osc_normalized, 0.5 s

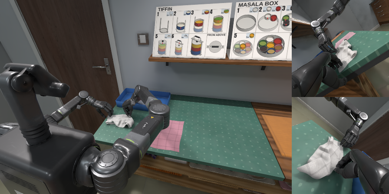R 587 11 816, 0 0 -100, -3 100 0, 0, tips 14 40 125, 22 53 126, 4 51 126, -13 47 122, -27 49 110. L 559 181 785, 2 -40 -92, -5 92 -40, 42, tips 15 -18 124, 21 -75 125, 4 -75 125, -12 -76 122, -28 -78 109. Base. Camera -145 -432 1509, 77 32 -55, 34 -94 -7

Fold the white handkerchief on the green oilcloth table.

[-0.002, -0.002, 0.002, 0.000, 0.000, 0.000, 1.00, 0.000, 0.000, 0.000, 0.000, 0.000, 0.000, 0.000, 0.000, 0.000, 0.000, 0.000, 0.000, 0.000, 0.000, 0.000, -0.002, 0.117, -0.018, -0.006, 0.010, 0.013, 0.13, 0.000, 0.000, 0.000, 0.000, 0.000, 0.000, 0.000, 0.007, -0.003, 0.000, 0.000, 0.000, 0.000, 0.000, 0.000, 0.000, 0.000, 0.000]
